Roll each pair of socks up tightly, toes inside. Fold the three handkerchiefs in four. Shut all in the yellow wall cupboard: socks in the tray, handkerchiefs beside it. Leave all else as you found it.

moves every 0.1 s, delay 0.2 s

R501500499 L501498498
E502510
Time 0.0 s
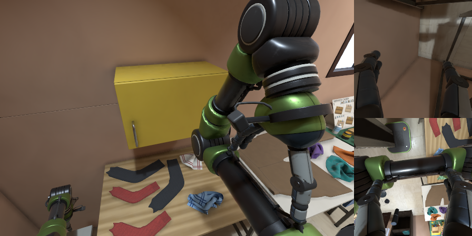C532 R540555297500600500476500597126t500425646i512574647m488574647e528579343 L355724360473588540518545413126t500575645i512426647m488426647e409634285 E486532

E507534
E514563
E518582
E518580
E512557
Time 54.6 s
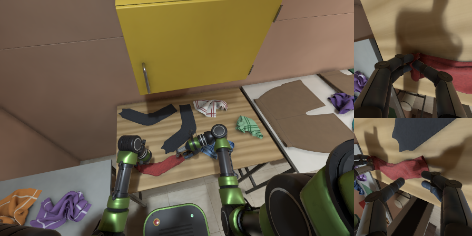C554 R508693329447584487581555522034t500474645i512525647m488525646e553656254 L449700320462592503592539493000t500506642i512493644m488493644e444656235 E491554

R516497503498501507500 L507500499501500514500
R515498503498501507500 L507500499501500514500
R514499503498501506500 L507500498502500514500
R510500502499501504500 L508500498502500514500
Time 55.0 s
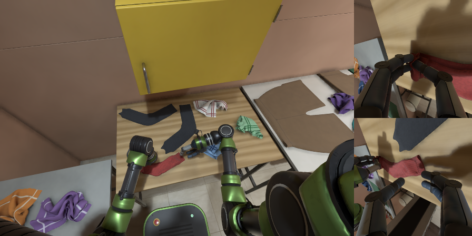C554 R513692330439578485576562519034t500474645i512525647m488525646e554656255 L451700320447585504585553493000t500506641i512493644m488493644e444656236 E491554

L508500498501500514500
L508500499501500514500
L508501499501500513500
L508503498501500512500i500521489
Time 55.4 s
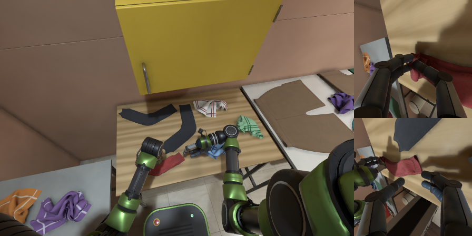C554 R517692331435574484572567517034t500474645i512525647m488525646e554656257 L453700320434575505575566495000t500506641i512493644m488493644e445656238 E491554

L508505498501500511500
L508506498501501511500
L508505499501501510500
L506503499
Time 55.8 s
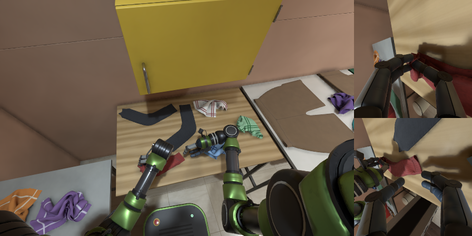C554 R517692331435574484572567517034t500474645i512525647m488525646e554656257 L455700320424565506564576495000t500506641i512493645m488493644e447656241 E491554

hold
hold
L500500499
hold
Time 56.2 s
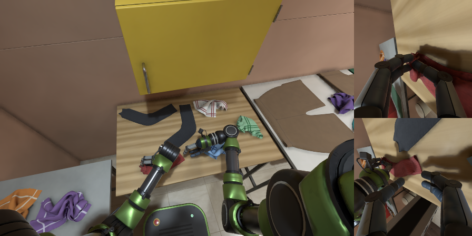C554 R517692331435574484572567517034t500474645i512525647m488525646e554656257 L458701320418557507557582495000t500506641i512493645m488493644e448656243 E491554

hold
L501499499500499500500
L502497499
L504496499
L505496499
L505497499
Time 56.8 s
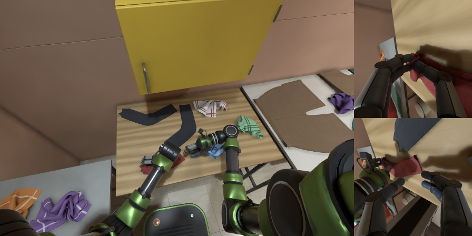C554 R517692331435574484572567517034t500474645i512525647m488525646e554656257 L458701320418557506557582495000t500506641i512493645m488493644e448656243 E491554

L506498499
L506500498
L507501498
L507502498
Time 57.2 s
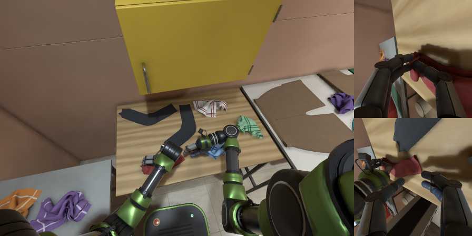C554 R517692331435574484572567517034t500474645i512525647m488525646e554656257 L460700319418557506557582496000t500506641i512493645m488493644e449656244 E491554

L507502499t500479488i500519490m500519491
L505501499500499497500t500484492i500515493m500514493
L502499499500499493500t500487493i500513494m500512494
L501498499500500490500t500491496i500509496m500508496
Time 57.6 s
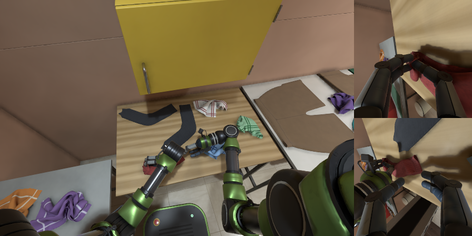C554 R517692331435574484572567517034t500474645i512525647m488525646e554656257 L462701319418558506557582496000t500506641i512492645m488493645e450656244 E491554

L500497499499500488500t500501501i500501499m500500499
L500498499499500487500t500507503i500495501m500495501
L500497499499500487500t500510504i500493502m500493502
L501498499499500486500t500510504i500493502m500494502
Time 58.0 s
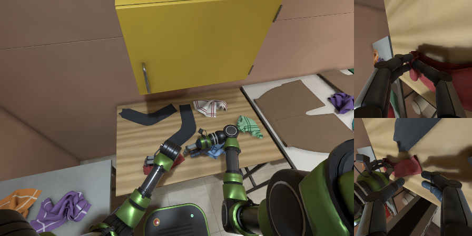C554 R517692331435574484572567517034t500474645i512525647m488525646e554656257 L463701319425566505566575495000t500507642i512491645m488491645e449656243 E491554

L501498499499500486500t500506502i500495501m500495501
L501498499499500485500t500502500m500498500
L500498499499500485500t500502499i500498499m500498499
L500498499499500484500m500498500
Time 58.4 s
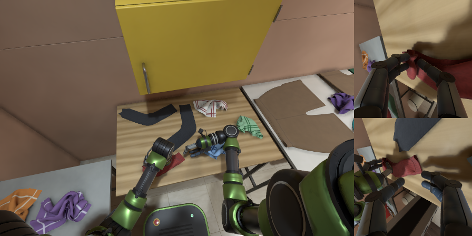C554 R517692331435574484572567517034t500474645i512525647m488525646e554656257 L464700319437577505577564494016t500517646i512484647m488484647e447656241 E491554

L501498499499500484500t500503500i500497500m500497500
L501498499499500484500
L501498499499500484500t500503500i500496500m500496500
L501498499499500484500i500497500
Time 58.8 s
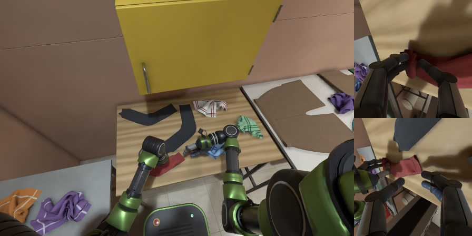C554 R517692331435574484572567517034t500474645i512525647m488525646e554656257 L464700319452587503587548494020t500519646i512482646m488482647e445656239 E491554

L502497499499500484500t500504500i500496500m500496500
L501496499499500484500
L500496499499500484500t500504500i500496500m500496500
L498495499499500485500t500503500i500496500
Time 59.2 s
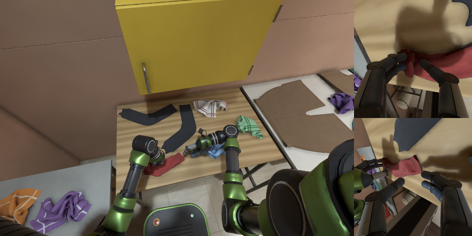C554 R517692331435574484572567517034t500474645i512525647m488525646e554656257 L465700319468595502595532493028t500523646i512478647m488478647e444656237 E491554

L497495499499500485500t500503500i500496500m500496500
L495494500499500486500t500504500i500496500m500496500
L493493500499500486500i500497500m500496500
L492492500499500487500t500504500i500496500m500496500
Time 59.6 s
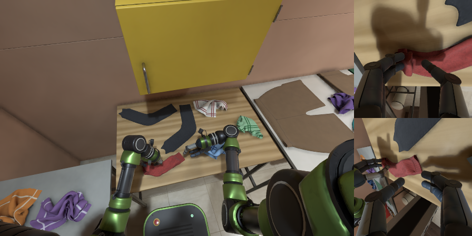C554 R517692331435574484572567517034t500474645i512525647m488525646e554656257 L465698319486599501599514493036t500527646i512474647m488474647e444656235 E491554

L491492500499500488500t500503500m500497500
L490492500499500489500t500504500i500496500m500497500
L490492500500500490500
L492494500500500493500
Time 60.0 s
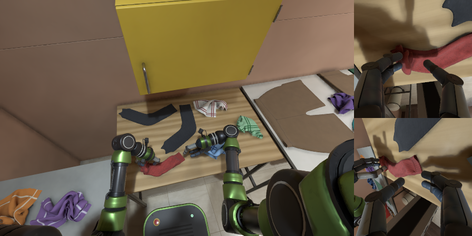C554 R517692331435574484572567517034t500474645i512525647m488525646e554656257 L463696319501600500600499493044t500531646i512470647m488470647e444656235 E491554

hold
hold
hold
hold
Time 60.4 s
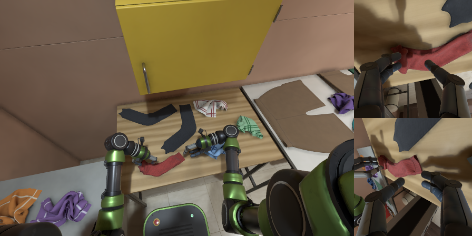C554 R517692331435574484572567517034t500474645i512525647m488525646e554656257 L461694319508600500599492493048t500533646i512468647m488469647e444656236 E491554

hold
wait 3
B497500500
B486500500
B470500500
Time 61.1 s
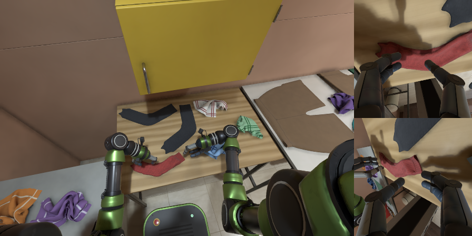C554 R517692331435574484572567517034t500474645i512525647m488525646e554656257 L461694319508600500599492493048t500533646i512468647m488469647e444656236 E491554

B455500499
L501497493 B447500499
B446500499
B452500500
